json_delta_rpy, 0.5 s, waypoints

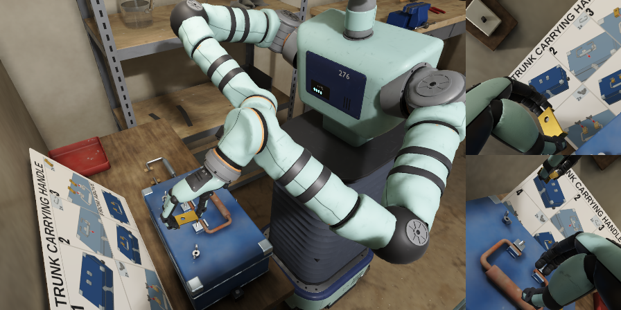R 489 18 176, 11 -1 -99, 99 -4 11, 29, tips 13 19 105, 18 60 105, 3 60 105. L 609 105 247, 17 -5 -99, -98 7 -17, 35, tips 13 -15 105, 20 -62 105, 6 -62 105. Base. Camera 729 442 690, -42 -63 -65, -82 57 -2

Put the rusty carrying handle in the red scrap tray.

{"right": {"position": {"x": -1.6, "y": 4.8, "z": -17.7}, "rotation": {"roll": 0.5, "pitch": 0.7, "yaw": -0.9}, "thumb": {"thumb_x": 0.1, "thumb_y": -0.2, "thumb_z": 0.0}, "index": {"index_x": 0.0, "index_y": 0.4, "index_z": 0.3}}, "left": {"position": {"x": -0.2, "y": -0.3, "z": 0.2}, "rotation": {"roll": 0.1, "pitch": 0.0, "yaw": 0.0}, "grip": 0.26, "thumb": {"thumb_x": 2.0, "thumb_y": -9.0, "thumb_z": -2.0}, "index": {"index_x": -0.3, "index_y": 4.3, "index_z": -0.8}, "middle": {"middle_x": -0.2, "middle_y": 4.4, "middle_z": -1.0}}, "base": {"forward": 0.0, "left": -0.2, "turn_left": 0.0}}
